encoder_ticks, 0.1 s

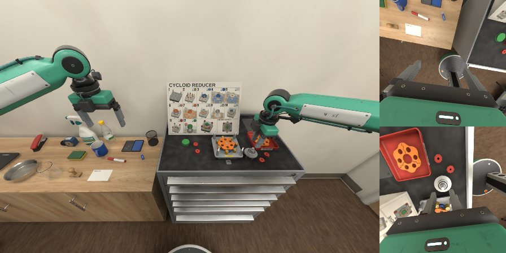R joints 111 59 -113 112 -82 81 -39, 534 -310 103, 0 1 -100, -100 1 0, 34. L joints 102 59 -80 112 104 -106 55, 510 304 237, 0 0 -100, 0 -100 0, 110. Torso joints 690. Base. Camera 139 -2 531, 76 -1 -64, -1 -100 0
3311,2716,765,3322,1120,2971,1605,34,3210,2722,1133,3318,3226,842,2672,110,690,0,0,2048

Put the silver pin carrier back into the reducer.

3294,2717,760,3323,1104,2958,1607,34,3210,2722,1133,3319,3226,842,2673,110,690,0,0,2048
